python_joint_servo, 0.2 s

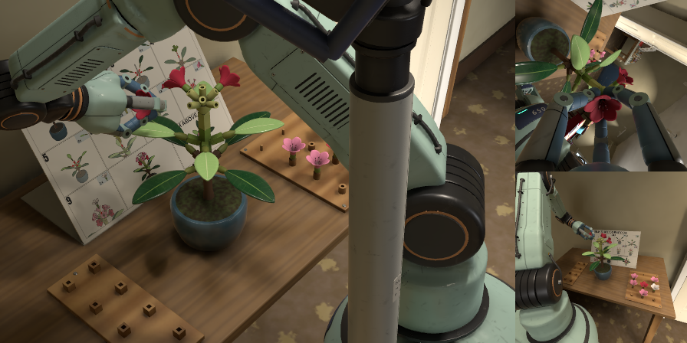R joints -29 34 91 -47 93 142, 458 50 305, -7 -85 -52, -6 -52 85, 6, tips 0 -10 146, 10 6 146, -10 6 146. Torso joints 309. Base. Camera -293 659 1016, 49 -56 -66, -75 -66 0
arm.servo_j([-0.503, 0.592, 1.586, -0.829, 1.621, 2.481])
arm.gripper.move(0.006)
arm.move_thumb(0.000, -0.010, 0.146)
arm.move_index(0.010, 0.006, 0.146)
arm.move_middle(-0.010, 0.006, 0.146)
torso.move(0.309)
base.move(0.000, 0.000, 0.000)

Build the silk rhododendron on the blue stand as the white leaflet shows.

arm.servo_j([-0.562, 0.584, 1.685, -0.898, 1.692, 2.508])
arm.gripper.move(0.000)
arm.move_thumb(0.000, 0.001, 0.140)
arm.move_index(-0.005, -0.001, 0.137)
arm.move_middle(0.004, -0.001, 0.137)
